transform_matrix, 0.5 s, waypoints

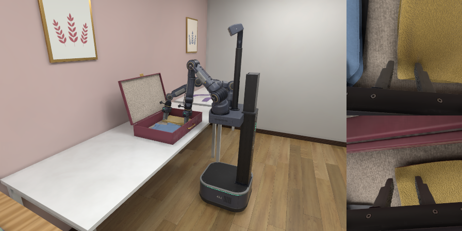R 614 166 826, 14 18 -97, 0 -98 -18, 38. L 378 169 826, 12 0 -99, 0 -100 0, 37. Base. Camera -432 1855 1501, 47 -83 -31, -87 -49 -2
right matrix: 0.990 0.001 0.142 0.614 -0.024 -0.984 0.175 0.166 0.140 -0.177 -0.974 0.826; gripper: 0.038
left matrix: 0.992 -0.003 0.124 0.378 -0.003 -1.000 -0.001 0.169 0.124 0.001 -0.992 0.826; gripper: 0.037
base: 0.000 0.000 0.000

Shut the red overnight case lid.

right matrix: 0.990 0.001 0.143 0.614 -0.025 -0.984 0.177 0.177 0.141 -0.178 -0.974 0.851
left matrix: 0.991 -0.001 0.137 0.378 -0.001 -1.000 0.001 0.180 0.137 -0.001 -0.991 0.851; gripper: 0.038
